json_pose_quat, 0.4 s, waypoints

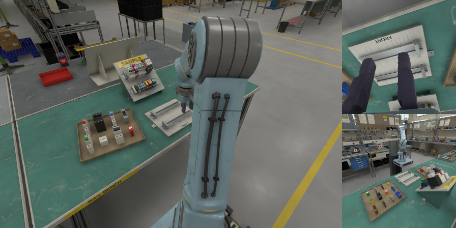R 394 -264 197, -1 0 -100, 10 99 0, 31. Base. Camera 5 131 653, 58 -48 -66, -63 -77 0
{"arm": {"position": [0.394, -0.264, 0.197], "rotation": [0.003, -0.052, -0.999, -0.002], "gripper": 0.031}, "base": [0.000, 0.000, 0.000]}

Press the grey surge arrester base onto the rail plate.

{"arm": {"position": [0.516, -0.198, 0.162], "rotation": [0.000, -0.083, -0.997, -0.001]}}
